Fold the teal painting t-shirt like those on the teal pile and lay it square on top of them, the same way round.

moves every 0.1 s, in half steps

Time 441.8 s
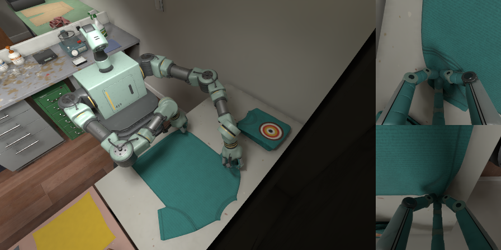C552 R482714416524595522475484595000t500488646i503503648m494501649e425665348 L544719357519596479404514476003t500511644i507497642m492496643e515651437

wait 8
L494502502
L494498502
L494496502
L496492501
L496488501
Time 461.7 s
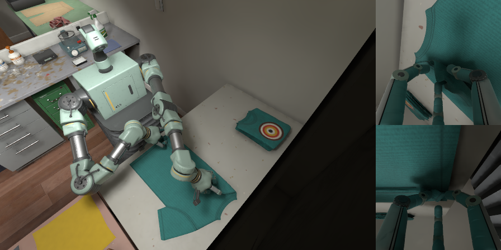C552 R455714399542582539471472591031t500477647i520512646m480512647e386682325 L515712327550586499418548470040t500528647i524486646m476486646e464657395

R482500488497500503500 L482508501e491514496
R487498489 L485498498495502503500e482518496
R489498490499500502500 L484494494494502502500e486510495
R489498490499500502500 L484492494494502502500e500494500
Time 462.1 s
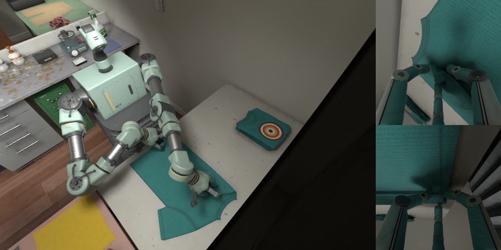C552 R452715396541583538471472592031t500477647i520512646m480512647e383681324 L513713324549587496416545470040t500528647i524486646m476486646e461659394

R486494487497500503500 L480496495495502503500e511484501
R485490483497500503500 L475494492493504506500e500492500
R484482479495500503500 L472488489493504506500
R486476479495500505500 L472484489493504506500e494492500
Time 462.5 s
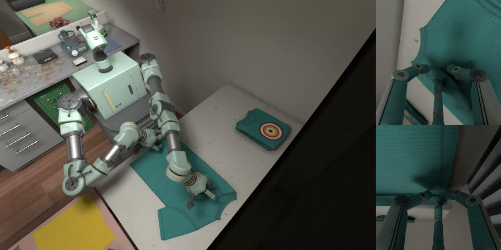C552 R450714393539584537472473592031t500477647i520512646m480512647e380679323 L509713321546588492414542470040t500528647i524486646m476486646e461657394

R488468478495500505500 L476474494493504506500e527460509
R492464479495500505500 L479466499491504506500e552438517
R495462481495500505500 L483458507491504506500e565434526
R497462482 L484454510492504508500
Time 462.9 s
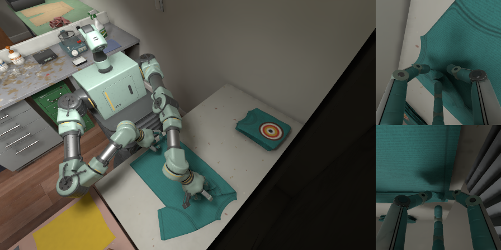C552 R448708389537587534472475593031t500477647i520512646m480512647e379673321 L505708319543589488413538470040t500528647i524486646m476486646e468648396

R495464483497500505500 L487454512492504508500
R495466483497500503500 L490458511491504506500
R493470483495500503500 L493464512493504506500
R496472485495500503500 L495466514493504506500
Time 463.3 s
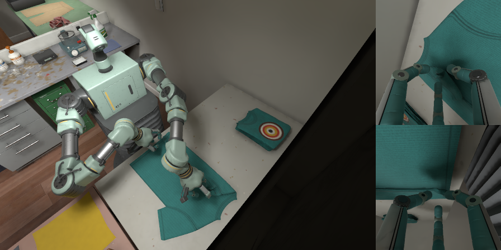C552 R447703386535588532473476593031t500477647i520512646m480512647e378667320 L503701320540590482410534471040t500528647i524486646m476486646e476639401

R496474486 L497466513493504506500
R496476486497500505500 L497470513493504506500
R495478489 L497472511
R496480491497500503500 L499478511497502503500
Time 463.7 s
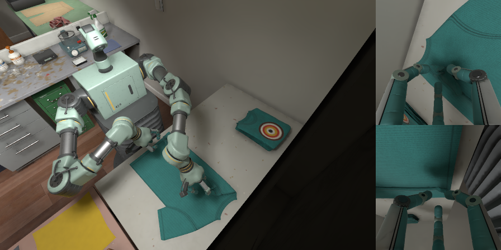C552 R446699383533589531474477594031t500477647i520512646m480512647e378663319 L503696322536591478409530472040t500528647i524486646m476486646e481634405

R497486495 L498484509
hold
hold
hold
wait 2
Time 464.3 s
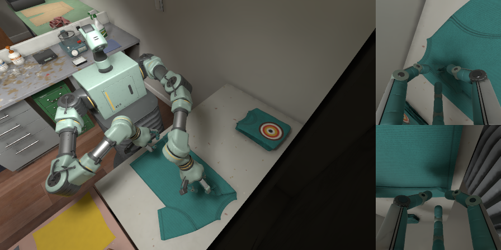C552 R446698382532590530474478594031t500477647i520512646m480512647e377662319 L503695322536591478409529472040t500528647i524486646m476486646e482632406

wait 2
L501498504499500502500
L504500507497502505500
L509502510496504507500
L514504515494504510500
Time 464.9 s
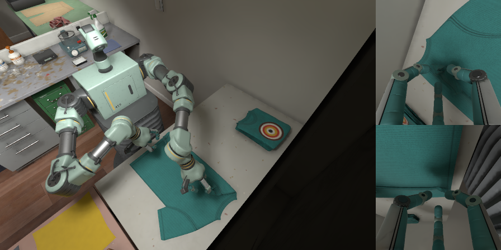C552 R446698382532590530474478594031t500477647i520512646m480512647e377662319 L503695323533591476407526473040t500528647i524486646m476486646e483632407

L520506520491506513500
L523508523490506515500
L527510524486508518500
L527512524486510518500
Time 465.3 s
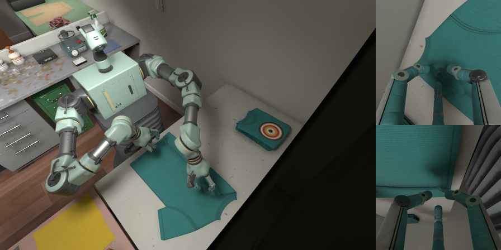C552 R446698382532590530474478594031t500477647i520512646m480512647e377662319 L507697325524592469405516475040t500528647i524486646m476486646e492633413

L529516525485510521500
L529520525485512521500
L529522525485510522500
L527524524485510522500
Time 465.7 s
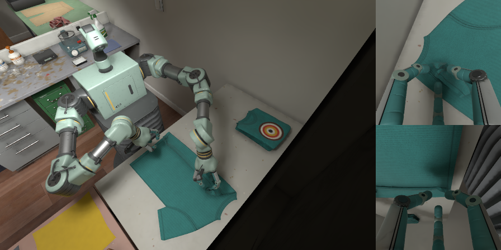C552 R446698382532590530474478594031t500477647i520512646m480512647e377662319 L512701329510591460402502480040t500528647i524486646m476486646e503638422

L524524521487510520500
L521524517486510518500
L518520514490508515500
L516516512491506513500
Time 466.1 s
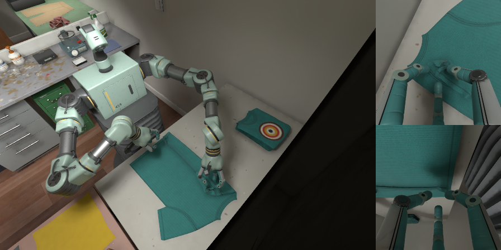C552 R446698382532590530474478594031t500477647i520512646m480512647e377662319 L515705331498588453401490486040t500528647i524486646m476486646e509645429

L511512510494504510500
L506508507495502505500
L501504504497502503500
hold
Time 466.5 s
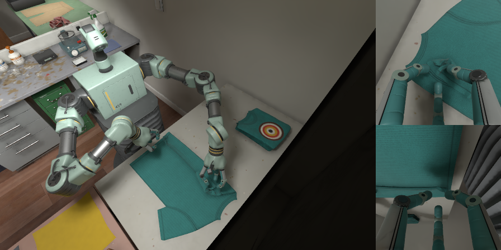C552 R446698382532590530474478594031t500477647i520512646m480512647e377662319 L517707332494587451402486488040t500528647i524486646m476486646e511648431

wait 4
L499496502
hold
hold
L498498501
L498502501
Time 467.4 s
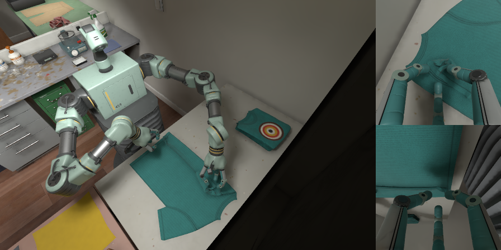C552 R446698382532590530474478594031t500477647i520512646m480512647e377662319 L517707332494587451402486488040t500528647i524486646m476486646e511648431

L498508501
L499514502
L499520502
L499522502
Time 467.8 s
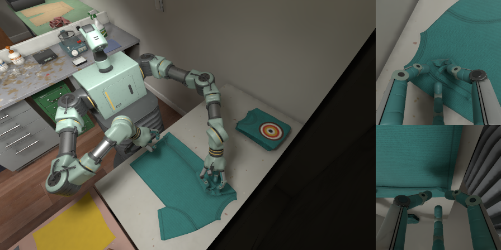C552 R446698382532590530474478594031t500477647i520512646m480512647e377662319 L517710331494587451402486488040t500528647i524486646m476486646e511650430

L501522502
L501518502
L501514502
L499510502t500499500
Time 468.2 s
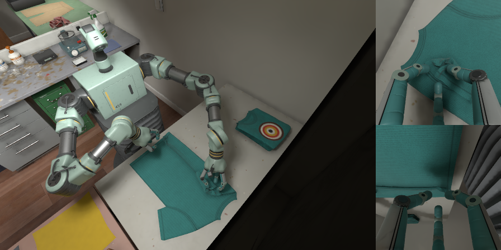C552 R446698382532590530474478594031t500477647i520512646m480512647e377662319 L517713331494587451402486488040t500528647i524486646m476486646e511652430

Lt500495499i495503499m505503499
L497502503t500496500i497501500m502502500
Lt500497499i497502499m503502499
L499500502t500494498i492504497m507505497
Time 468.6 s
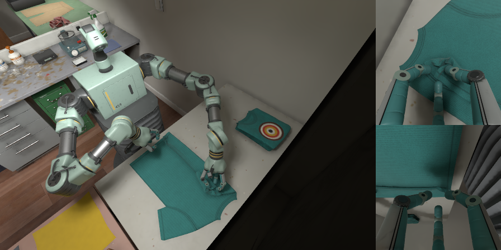C552 R446698382532590530474478594031t500477647i520512646m480512647e377662319 L517714331494587451402486488032t500524646i521488646m479488646e511653430

L499500502t500499500i499500500m501500500
L499500502t500497499i496502499m504502499
L499500502t500500501i501500502m499499502
L499500502i500501500m500501500
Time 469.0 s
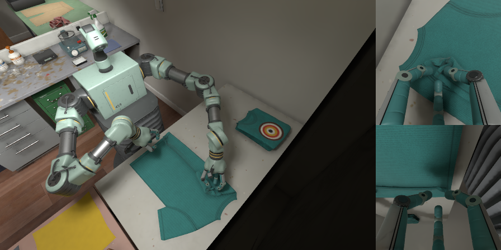C552 R446698382532590530474478594031t500477647i520512646m480512647e377662319 L517715331494587451402486488026t500521646i518490646m482489646e511653430

L499500502t500496499i495503498m505503498
L499500502t500497501i497501501m502502501
L499500502t500497501
L499500502t500498501i499500502m501500502
